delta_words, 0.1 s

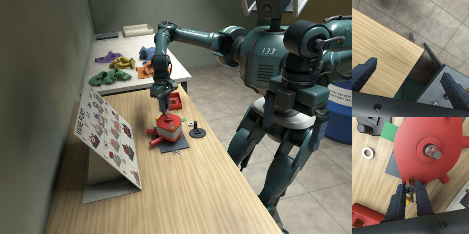R -86 514 983, 0 100 1, -64 1 -77, 17. L 232 335 483, 0 100 0, 50 0 -86, 110. Base. Camera 624, -4 49 87, 100 8 0

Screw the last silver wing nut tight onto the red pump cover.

R left 1 down 1 away 1 cw 22 tipleft 1 close 8 L right 0 B500500500
